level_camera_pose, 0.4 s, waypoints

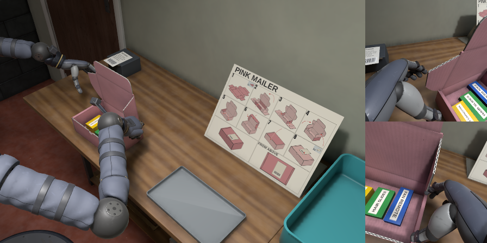R -211 887 907, -30 92 27, 72 3 69, 85, tips 15 -3 124, 24 97 125, 6 96 125, -10 40 66, -21 39 59. L -371 843 1148, 45 76 -47, -76 4 -65, 84, tips 15 3 124, 21 -97 125, 4 -97 125, -12 -97 122, -28 -97 106. Base. Camera 1750, 0 67 74, 100 0 0
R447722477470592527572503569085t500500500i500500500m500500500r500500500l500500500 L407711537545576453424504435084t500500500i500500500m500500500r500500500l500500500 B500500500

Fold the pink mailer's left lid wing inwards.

R447727477471592526572503569070t493512501i499500500 L403712533546577455425505434087t500502500i500498500m500498500r500498500l500499499
